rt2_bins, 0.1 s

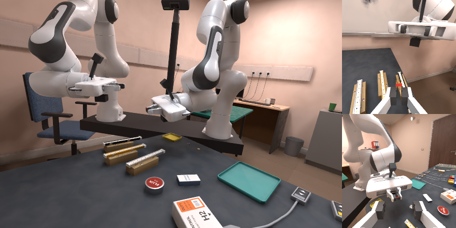R 516 -64 232, -19 98 6, 98 19 -5, 44. L 480 43 155, 54 -82 -19, -82 -56 9, 7. Camera 1067 206 291, -96 -14 -23, -16 98 10

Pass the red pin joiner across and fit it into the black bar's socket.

0 127 134 129 136 129 136 115 128 126 135 119 119 125 255
